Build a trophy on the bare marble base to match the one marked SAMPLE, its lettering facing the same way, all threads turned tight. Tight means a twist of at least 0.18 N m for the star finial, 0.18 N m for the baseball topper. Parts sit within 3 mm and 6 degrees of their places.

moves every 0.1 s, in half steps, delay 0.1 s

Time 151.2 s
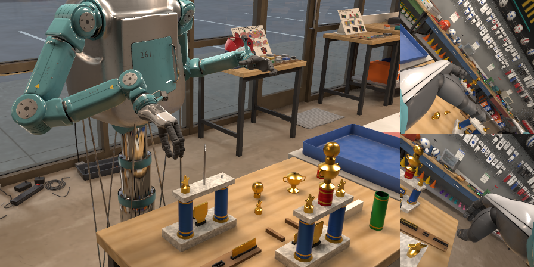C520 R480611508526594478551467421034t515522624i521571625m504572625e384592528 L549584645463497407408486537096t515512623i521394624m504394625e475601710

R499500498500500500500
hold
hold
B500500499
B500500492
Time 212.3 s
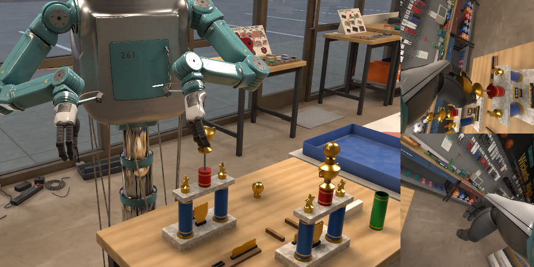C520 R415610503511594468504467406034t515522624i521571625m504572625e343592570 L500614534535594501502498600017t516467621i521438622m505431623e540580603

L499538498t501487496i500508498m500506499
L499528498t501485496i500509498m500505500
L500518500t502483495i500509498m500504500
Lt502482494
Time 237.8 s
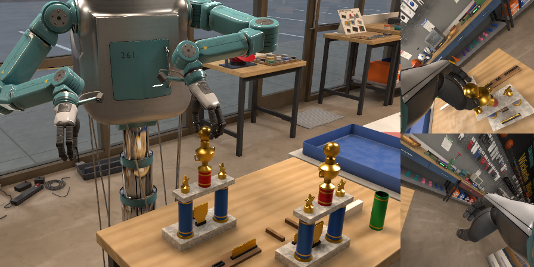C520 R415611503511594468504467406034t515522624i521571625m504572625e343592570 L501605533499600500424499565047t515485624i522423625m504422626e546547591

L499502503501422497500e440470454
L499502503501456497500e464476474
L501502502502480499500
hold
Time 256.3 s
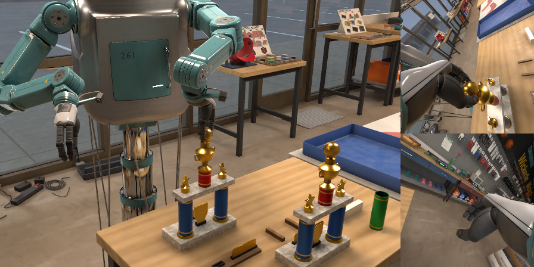C520 R415611503511594468504467406034t515522624i521571625m504572625e343593569 L501607534499600500471499404033t516478624i521430625m504431625e516544573

L499496503
L498496501499500498500
hold
Lt500487497i500508498m500504499
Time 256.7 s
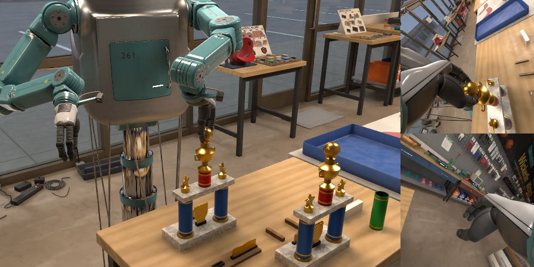C520 R415611503511594468504467406034t515522624i521571625m504572625e343593569 L501607534500600500469500405033t515478625i521430625m504431625e516544573

L498496501500498500500t500496499i500503499m500501499
L498496501500496500500t500501500i500499500m500499500
L501496502500492500500t500501500m500499500
L500496500500488500500t500502500i500498500m500498500
L500498500500482500500t500502500i500498500m500498500
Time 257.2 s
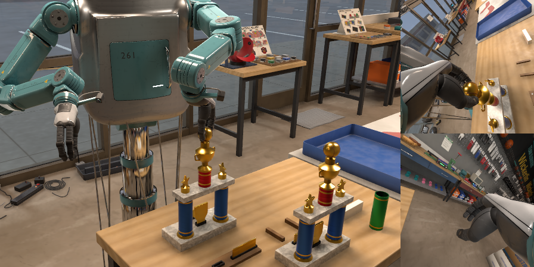C520 R415611503511594468504467406034t515522624i521571625m504572625e343593570 L501607534500600500472500404037t515481625i521428625m504429625e516544573

L498500501500470500500t500505500i500494500m500493500
L500500500500440500500t500504500i499494500m500494500
L500500500500410500500t500502500i500497500m500496500e526510511
L501502502500394500500
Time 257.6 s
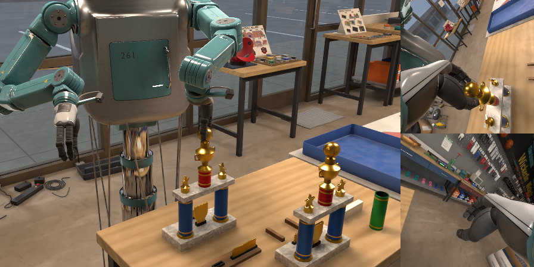C520 R415611503511594468504467406034t515522624i521571625m504572625e343593570 L501606534500600500498500400046t515485625i521423625m504423625e517545574

L503502501500392500500t500499500
L500502500501392502500e590508544
L500500500499392503500
L500498500498392501500
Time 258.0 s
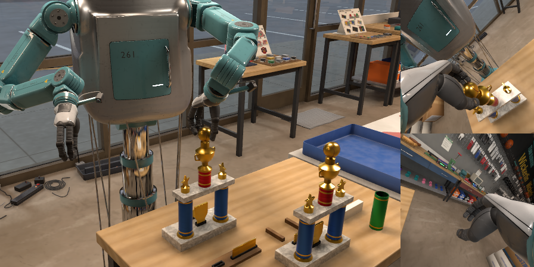C520 R415611503511594468504467406034t515522624i521571625m504572625e343592570 L501607534500600500570500429047t515484625i522422625m504422625e531548580

L500498500498392501500
L500500500499392503500e581498579
L500500500499392503500
L500500500499402503500e554476562
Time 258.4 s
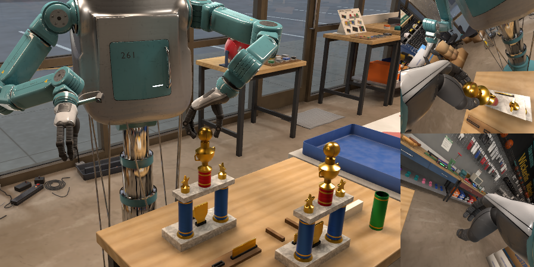C520 R415610503511594468504467406034t515522624i521571625m504572625e343592570 L501606534501600500600499502047t515484625i522422625m504422625e550548595

L498500501498412501500
L500500500498418501500
L498500501499424503500
L499500503499428503500e510492515
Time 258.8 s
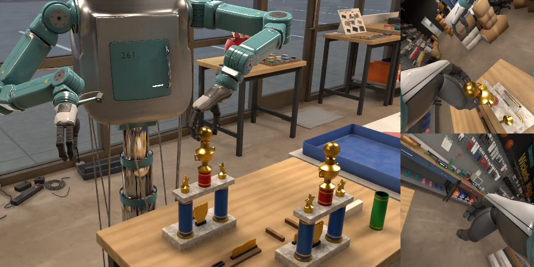C520 R415611503511594468504467406034t515522624i521571625m504572625e343593570 L501606533501600500576499564047t515484625i522422625m504422625e559542605

L498500501500426500500
L500500500500418500500
L499498498498412501500
L501498497498404501500
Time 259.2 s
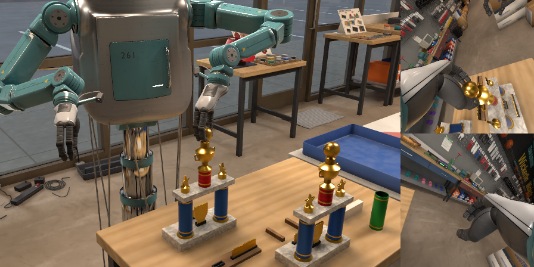C520 R415611503511594468504467406034t515522624i521571625m504572625e343593570 L501607534500600501530499595047t515484625i522422625m504422625e559543607

L501498497500396500500
L499500498500392500500e445524436
L499502498500390500500
L500500500501390497500e425522433
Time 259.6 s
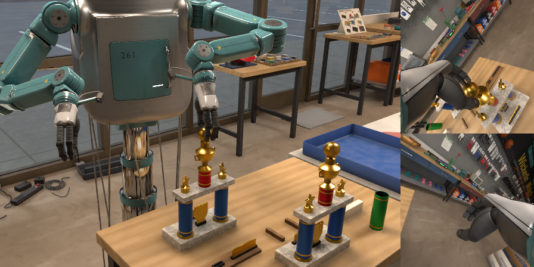C520 R415610503511594468504467406034t515522624i521571625m504572625e343592570 L501606533499600500457499591047t515484625i522422625m504422625e552549597

L499502503504396498500e426496435
L499500503502422499500e443478451
L501498502501452497500e464476469
L501498502501478497500
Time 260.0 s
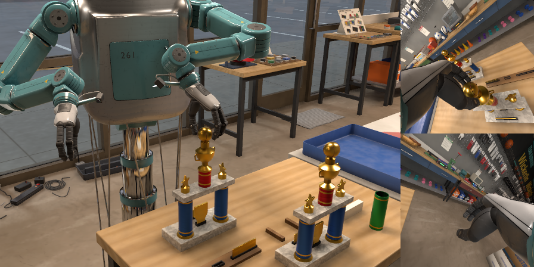C520 R415611503511594468504467406034t515522624i521571625m504572625e343593570 L501606533499600499408499540047t515484625i522422625m504422625e538550585

hold
hold
hold
L500500500500502500500t500495500i500505500m500505500e502490499
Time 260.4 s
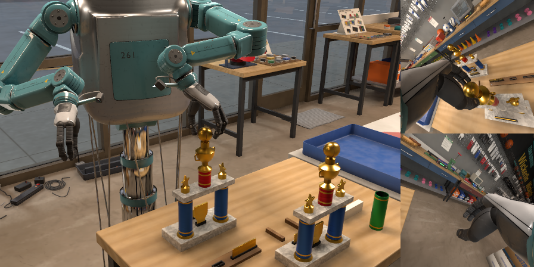C520 R415611503511594468504467406034t515522624i521571625m504572625e343592570 L501606534500600500405500531047t515484625i522422625m504422625e536548583

L500500500500504500500e504482500
L500500500500508500500t500495500i500505500m500505500e504480500
L500500500500512500500t500500499i500505500m500505500e508482503
L500502500500518500500t500501500i500501500m500505500
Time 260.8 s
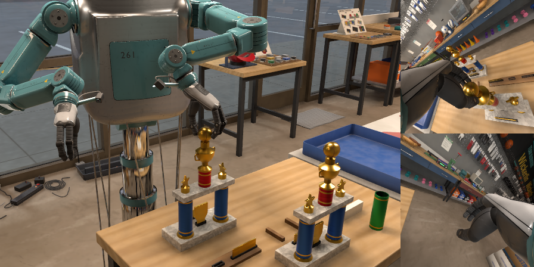C520 R415610503511594468504467406034t515522624i521571625m504572625e343592570 L501606534500600499406500535038t515481625i521427625m504427625e536545583

L500500500501530502500m500505500
L500500500501562502500t500495499i500503499m500500499
L500500500500594500500t500489499i499507499m500502499
L500500500500608500500t501486497i499509498m500503498
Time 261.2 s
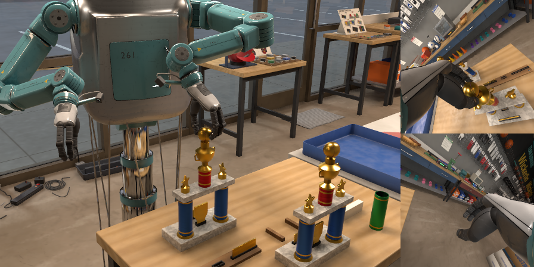C520 R415611503511594468504467406034t515522624i521571625m504572625e343593570 L501606534500600500424500565037t515481624i522428625m504430625e541543586

L500498500500610500500t501486497i499510498m500505498
L500498500500610500500t500485497i500511498e560478568
L500498500500608500500t500485497i500512498m501505499
L500498500501594502500e525470535
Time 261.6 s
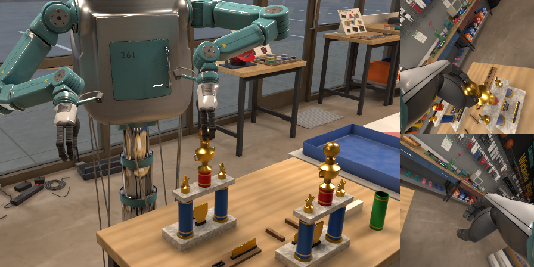C520 R415610503511594468504467406034t515522624i521571625m504572625e343592570 L501607534501600501496499600034t516479624i521428625m503430625e555539600

L500498500499578503500i499512497
L498500501499570503500
L500498500501564502500
L500498500500560500500
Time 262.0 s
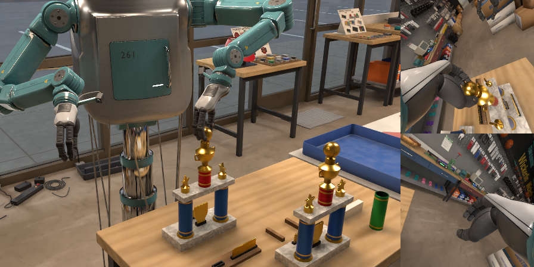C520 R415611503511594468504467406034t515522624i521571625m504572625e343592570 L501607534500600500552500585034t515478624i521429625m504430625e559533605

L499498498500558500500e497528495
L499498498500562500500e498560496
L500498500500576500500e486576487
L500498500500590500500
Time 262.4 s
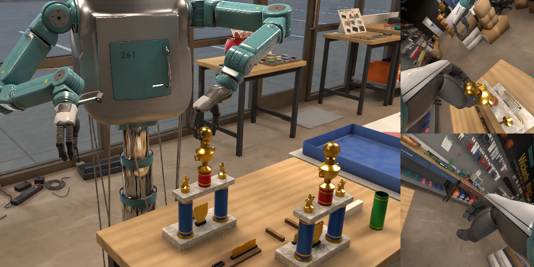C520 R415611503511594468504467406034t515522624i521571625m504572625e343592570 L501607533500600500584500554034t515479624i521429625m504431625e558538604

L500498500500600500500
L498498501498608501500
L498498501498610501500e422504423
L499498503499612498500
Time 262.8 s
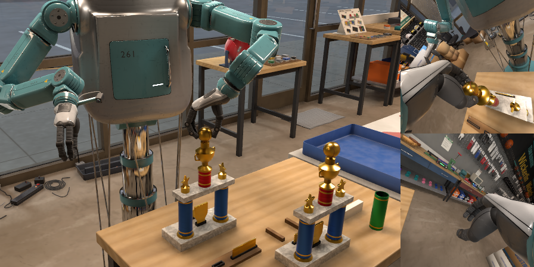C520 R415611503511594468504467406034t515522624i521571625m504572625e343592570 L501607533499600500598501481034t515479624i521429625m504431625e548548593

L499498503498612496500e402484427
L501498502498612496500
L501498502500612496500
L501496502500612496500
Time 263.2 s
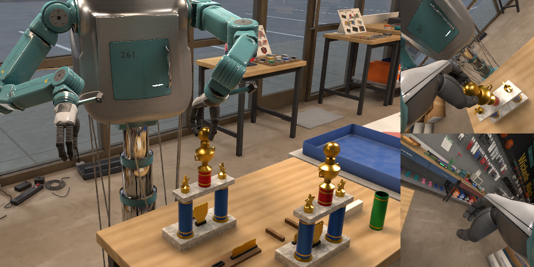C520 R415611503511594468504467406034t515522624i521571625m504572625e343592570 L501607534498600499553500415034t515479624i521429625m504431625e528546579

L500496500500612496500
L502496499498610496500
L502496499498580496500
L500496500498536496500
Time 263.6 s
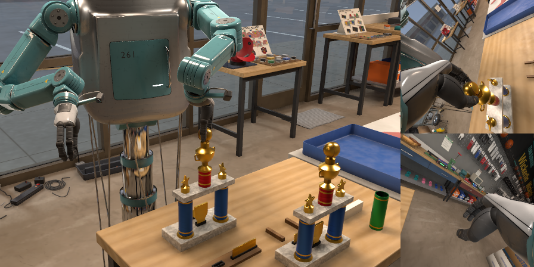C520 R415611503511594468504467406034t515522624i521571625m504572625e343592570 L501607534498600500477500403034t516479624i521429625m504431625e516545574

hold
L502496499
Lt499485497i500509498m500503499
L502496499499498498500t500493499i500504499m500502499
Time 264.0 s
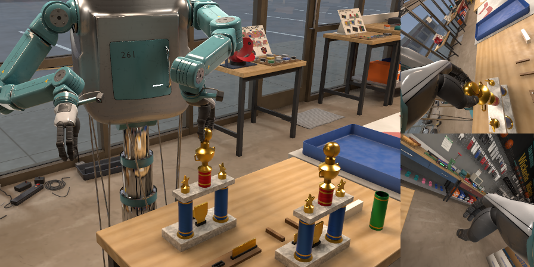C520 R415611503511594468504467406034t515522624i521571625m504572625e343592570 L501607534499600500469500405034t516479624i521429625m504431625e516544573

L502496499499496498500t500501500i499500500m500499500
L500496500499494498500i500499500e499492498
L500498500500490500500t500502500i500499500m500499500
L500498500500484500500t501502500i500498500m500498500
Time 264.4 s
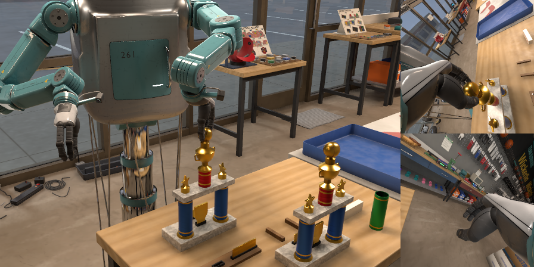C520 R415611503511594468504467406034t515522624i521571625m504572625e343592570 L501606534500600500473500404038t516481624i521427625m504430625e516543573

L500500500500476500500t501504500i500497500m500496500
L502502499500448500500t500504500i500495500m500493500
L500502500500416500500t499502500
L500500500500396500500t499500500i500498500e547510516
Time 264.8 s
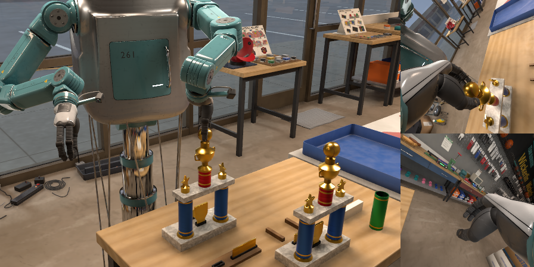C520 R415611503511594468504467406034t515522624i521571625m504572625e343592570 L501606534500600500503500400046t516485624i521423625m504424625e516544574

L502500499500390500500t499499500
L502500499501390502500
L500500500499390503500e601506556
L500500500498388501500
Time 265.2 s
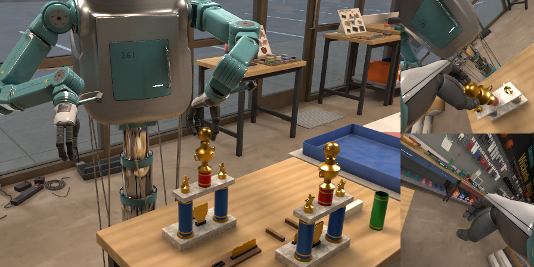C520 R415611503511594468504467406034t515522624i521571625m504572625e343593570 L501607533500600500574500433047t515485624i521422625m504422625e530547579

L501498502500388500500
L501500502499390503500e586496579
L500500500499390503500
L500500500499400503500e554472562
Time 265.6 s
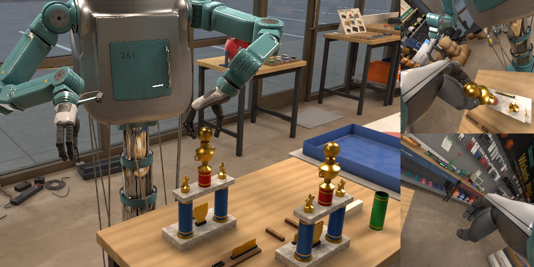C520 R415610503511594468504467406034t515522624i521571625m504572625e343593570 L501606533501600500599499510047t515484624i521422625m504422625e550547595

L500500500498416501500
L500500500498424501500e523456527
L498500501498430501500
L499498503498434501500e506454508
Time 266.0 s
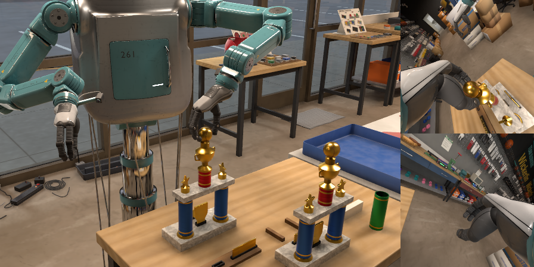C520 R415611503511594468504467406034t515522624i521571625m504572625e343592570 L501607533501600500574499567047t515484624i521422625m504422625e558540604

L499500503499436503500
L498500501501434502500
L500500500500424500500
L499498498500414500500
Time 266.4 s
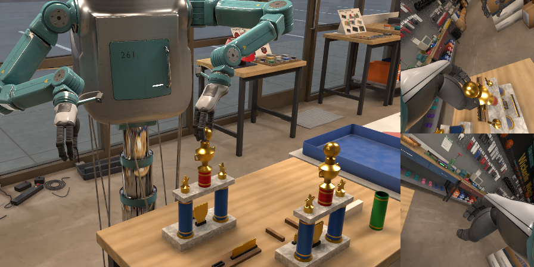C520 R415611503511594468504467406034t515522624i521571625m504572625e343592570 L501607534500600501534499594047t515484624i521422625m504422625e559535605

L501498497498404501500e472528463
L501500497497394499500
L500500500499390498500e440520432
L498500501500388500500
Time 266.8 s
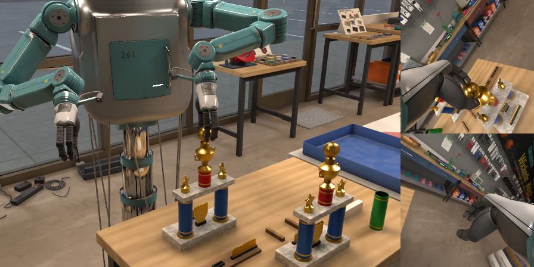C520 R415610503511594468504467406034t515522624i521571625m504572625e343592570 L501606534499600500462500593047t515484624i521422625m504422625e554541598

L500500500502388499500e427528437
L499502503502390499500e421504437
L497500504502422499500e438484453
L499498503501466497500
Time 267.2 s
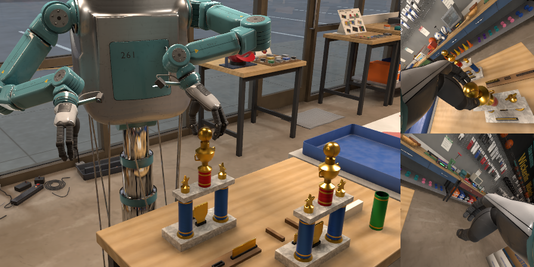C520 R415611503511594468504467406034t515522624i521571625m504572625e343593570 L501606533499600499408500539047t515484624i521422625m504422625e539544585

L501500502502492499500
hold
Lt500499500i500501500m500501500
Lt500495500i500505500m500505500
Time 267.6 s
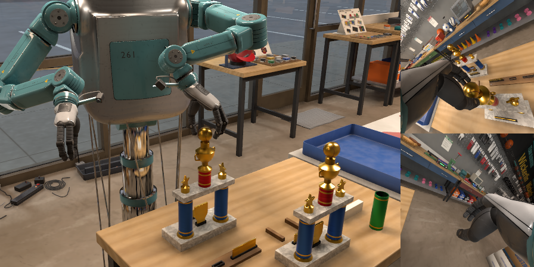C520 R415610503511594468504467406034t515522624i521571625m504572625e343592570 L501606534500600500405500531047t515484624i521422625m504422625e535543582

L500500500500504500500e499488498
L500500500500508500500t500495500i500505500m500505500e502480499
L500500500500510500500t500499500i500505500m500505500e505480502
L500500500500516500500t500501500i500501500m500505500e509484504
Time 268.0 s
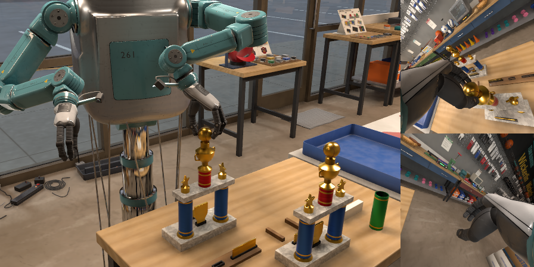C520 R415611503511594468504467406034t515522624i521571625m504572625e343592570 L501606534500600500406500535038t515481625i521427626m504427625e535541582

L500500500500524500500m500505500
L500500500500548500500t500494499i500504499m500501499
L500500500500578500500t500487498i499508499m500501499
L500500500500598500500t500486497i499509498m500503498
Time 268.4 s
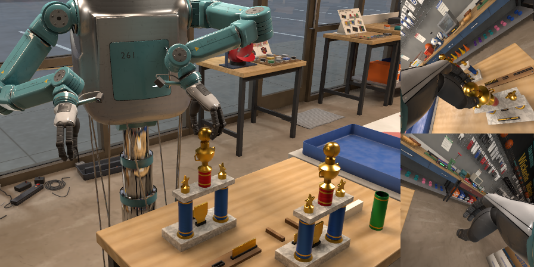C520 R415611503511594468504467406034t515522624i521571625m504572625e343593570 L501606534500600500420500560037t516481624i521428625m504430625e539538584

L500498500500602500500t500486497i499509498m500505498
L502498499500602500500t501485497i500511497
L501498497500602500500t501484496i500512497m501506498e551476559
L500498500500596500500t501484497
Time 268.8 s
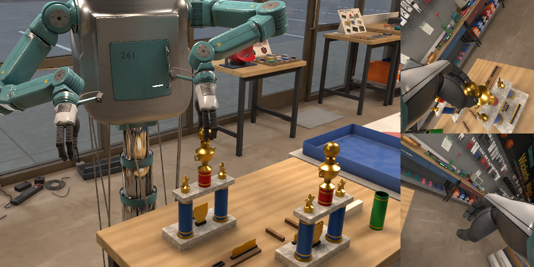C520 R415611503511594468504467406034t515522624i521571625m504572625e343593570 L501607534500600500483500598034t516479624i521429625m503430625e552535596

L500498500501590502500
L500498500501582502500e505458513
L498498501499566503500
L500498500498554501500e493478495
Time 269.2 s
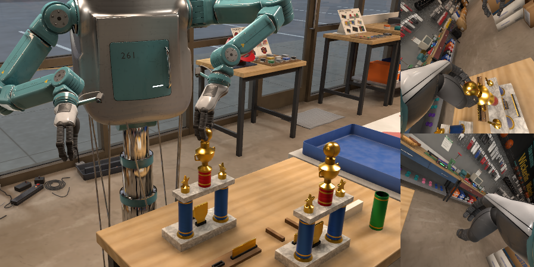C520 R415611503511594468504467406034t515522624i521571625m504572625e343593570 L501607534500600500545500589034t516479624i521429625m504430625e557528603

L500498500500550500500e502518499
Re500500500 L499498498500554500500e513560507
L500498500500564500500e510586506
L500498500500570500500e495590496
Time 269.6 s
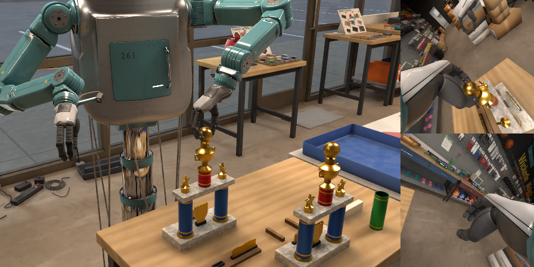C520 R415610503511594468504467406034t515522624i521571625m504572625e343593569 L501607533500600500576500565034t516479624i521429625m504430625e557531603

L500498500500580500500
L500498500498592501500
L498498501498578501500
L498496501498540501500
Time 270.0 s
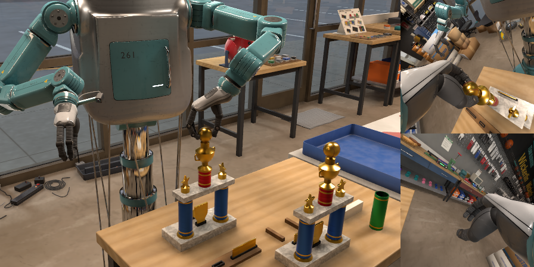C520 R415611503511594468504467406034t515522624i521571625m504572625e343592570 L501607533500600500600500510034t516479624i522429625m504430625e553546598

hold
hold
hold
hold
L500498500500540500500
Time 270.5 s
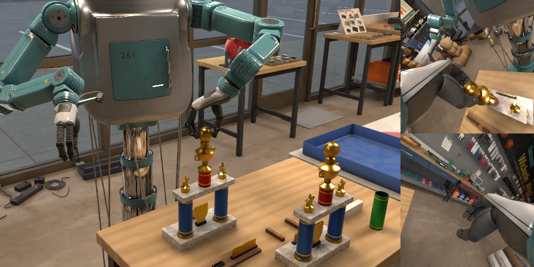C520 R415611503511594468504467406034t515522624i521571625m504572625e343593570 L501607533500600500600500500034t516479624i522429625m504430625e550547595

L501498502500582500500
L498498501502598499500
L498498501502590499500
L499496503500556500500e449486463
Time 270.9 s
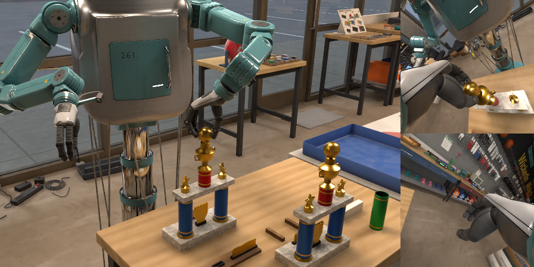C520 R415611503511594468504467406034t515522624i521571625m504572625e343593570 L501607533500600500589500454034t516479624i522429625m504430625e539548585

L499496503499522498500
Lt500483496m500504499
L501498502500500500500
hold
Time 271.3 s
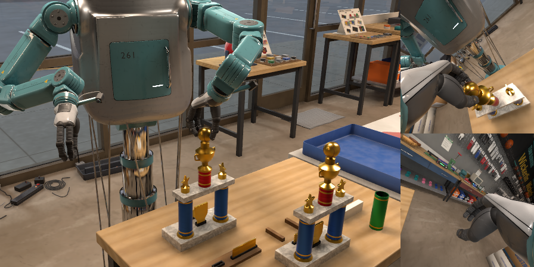C520 R415611503511594468504467406034t515522624i521571625m504572625e343593570 L501607534500600500574500433034t516479624i521429625m504430625e533547581

hold
L500498500500540500500
L501498502500582500500
L498498501499598498500
